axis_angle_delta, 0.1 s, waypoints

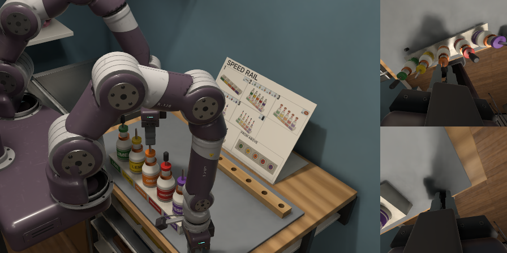R 300 -289 879, 0 0 -100, -38 -93 0, 14. L 358 -2 1071, 0 0 -100, -53 -85 0, 14. Base. Camera -188 -831 1806, 53 63 -57, 78 -62 4

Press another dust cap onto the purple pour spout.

right position: 0.0 0.0 0.0; rotation: -0.09 -1.00 -0.01 0.3; gripper: 0.0
left position: 0.1 0.0 -1.7; rotation: -0.59 -0.81 0.02 0.1; gripper: 0.0
base: 0.0 0.1 0.0
